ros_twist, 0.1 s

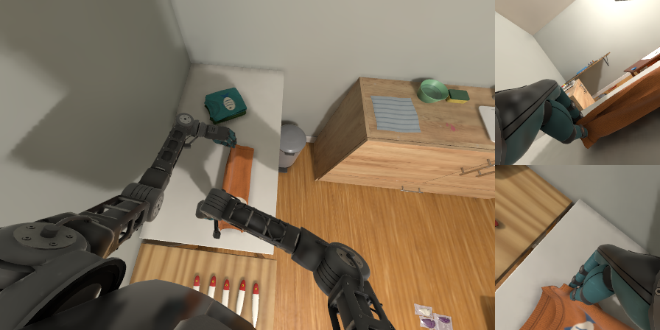R 218 172 73, 12 -31 -94, -34 88 -33, 0, tips 14 39 125, 22 51 126, 4 51 125, -13 47 121. L 522 273 66, 20 -50 -84, -32 78 -54, 1, tips 16 -34 125, 22 -51 126, 8 -50 126, -12 -47 122. Base. Camera 209 26 834, 32 17 -93, 47 -88 0

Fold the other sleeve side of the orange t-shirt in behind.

right_twist: {linear: {x: -0.020, y: 0.053, z: -0.052}, angular: {x: 0.00, y: 0.00, z: 0.00}}
right_gripper: {position: 0.000}
right_thumb: {thumb_x: 0.000, thumb_y: 0.000, thumb_z: 0.000}
right_index: {index_x: 0.000, index_y: 0.000, index_z: 0.000}
right_middle: {middle_x: 0.000, middle_y: 0.000, middle_z: 0.000}
right_ring: {ring_x: 0.000, ring_y: 0.000, ring_z: 0.000}
left_twist: {linear: {x: -0.020, y: 0.038, z: -0.035}, angular: {x: -0.08, y: 0.06, z: 0.00}}
left_gripper: {position: 0.000}
left_thumb: {thumb_x: 0.000, thumb_y: 0.000, thumb_z: 0.000}
left_index: {index_x: 0.000, index_y: 0.000, index_z: 0.000}
left_middle: {middle_x: 0.000, middle_y: 0.000, middle_z: 0.000}
left_ring: {ring_x: 0.000, ring_y: 0.000, ring_z: 0.000}
cmd_vel: {linear: {x: 0.000, y: 0.000}, angular: {z: 0.00}}
